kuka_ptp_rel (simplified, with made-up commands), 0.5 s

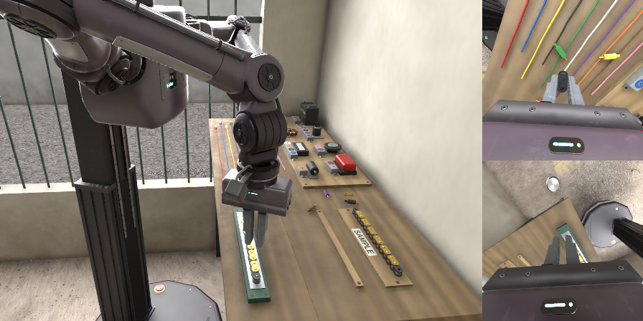R joints -36 124 24 115 -63 17 52, 424 -338 193, 0 0 -100, -100 9 0, 10. L joints 92 76 -117 132 -70 -17 102, 302 283 74, 0 1 -100, 65 76 1, 17. Torso joints 809. Base. Camera 514 -845 596, -21 88 -44, 97 24 2

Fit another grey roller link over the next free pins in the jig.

R: PTP_REL {A1 0.11, A2 -0.19, A3 -0.08, A4 0.26, A5 -0.02, A6 -0.23, A7 0.06}
L: PTP_REL {A1 -3.84, A2 -33.08, A3 5.78, A4 -4.86, A5 -1.42, A6 1.95, A7 18.02}
L: GRIP(0.0)
SET_torso({t1 1.0})
